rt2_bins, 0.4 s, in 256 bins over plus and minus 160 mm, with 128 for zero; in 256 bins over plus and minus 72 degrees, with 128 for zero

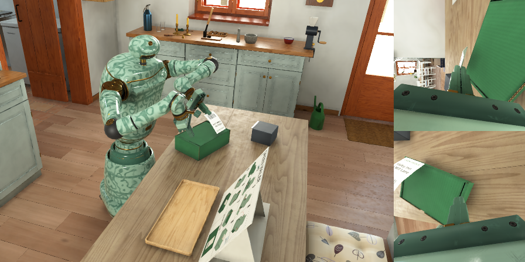R 588 -227 137, 22 39 -90, 38 -88 -29, 0. L 580 -48 177, 85 -13 -51, -50 8 -86, 0. Base. Camera 1263 -1427 893, -42 78 -47, 87 49 4

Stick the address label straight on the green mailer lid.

0 128 128 128 128 128 128 255 102 91 128 128 128 124 255 128 128 128
